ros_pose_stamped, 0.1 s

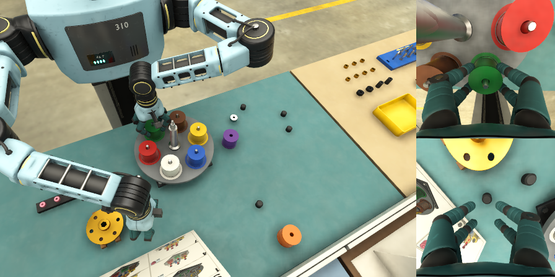R 544 -87 57, 0 0 -100, -87 50 0, 33, tips 19 -25 131, 19 24 131, -19 24 131, -19 -24 131. L 265 37 91, 0 1 -100, 0 -100 -1, 35, tips 19 25 130, 19 -26 130, -19 -26 130, -19 26 130. Base. Camera 751 -51 783, -45 29 -84, 44 89 7
right_pose: {position: {x: 0.5441, y: -0.0866, z: 0.0574}, orientation: {x: -0.502, y: 0.865, z: -0.002, w: 0.000}}
right_gripper: {position: 0.0326}
right_thumb: {thumb_x: 0.0185, thumb_y: -0.0246, thumb_z: 0.1310}
right_index: {index_x: 0.0186, index_y: 0.0242, index_z: 0.1308}
right_middle: {middle_x: -0.0186, middle_y: 0.0244, middle_z: 0.1313}
right_ring: {ring_x: -0.0186, ring_y: -0.0239, ring_z: 0.1313}
left_pose: {position: {x: 0.2655, y: 0.0371, z: 0.0910}, orientation: {x: -1.000, y: -0.002, z: 0.000, w: 0.005}}
left_gripper: {position: 0.0348}
left_thumb: {thumb_x: 0.0194, thumb_y: 0.0252, thumb_z: 0.1301}
left_index: {index_x: 0.0186, index_y: -0.0257, index_z: 0.1303}
left_middle: {middle_x: -0.0186, middle_y: -0.0265, middle_z: 0.1305}
left_ring: {ring_x: -0.0186, ring_y: 0.0260, ring_z: 0.1303}
base: {forward: 0.0000, left: 0.0000, turn_left: 0.000}

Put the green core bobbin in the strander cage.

right_pose: {position: {x: 0.5439, y: -0.0852, z: 0.0527}, orientation: {x: -0.502, y: 0.865, z: -0.002, w: 0.000}}
right_gripper: {position: 0.0328}
right_thumb: {thumb_x: 0.0185, thumb_y: -0.0248, thumb_z: 0.1310}
right_index: {index_x: 0.0186, index_y: 0.0242, index_z: 0.1306}
right_middle: {middle_x: -0.0186, middle_y: 0.0250, middle_z: 0.1307}
right_ring: {ring_x: -0.0186, ring_y: -0.0244, ring_z: 0.1309}
left_pose: {position: {x: 0.2656, y: 0.0379, z: 0.0909}, orientation: {x: -1.000, y: -0.002, z: 0.000, w: 0.006}}
left_gripper: {position: 0.0198}
left_thumb: {thumb_x: 0.0189, thumb_y: 0.0152, thumb_z: 0.1276}
left_index: {index_x: 0.0191, index_y: -0.0087, index_z: 0.1248}
left_middle: {middle_x: -0.0181, middle_y: -0.0090, middle_z: 0.1244}
left_ring: {ring_x: -0.0181, ring_y: 0.0091, ring_z: 0.1248}
